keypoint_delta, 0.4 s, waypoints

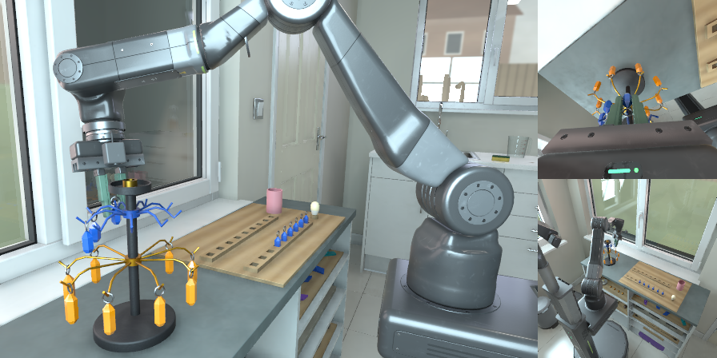R -265 190 634, 16 97 -19, 76 0 65, 16. Base. Camera 381, 1 19 98, 100 -3 0

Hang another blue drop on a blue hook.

R507512492488501489513501510 B500500500
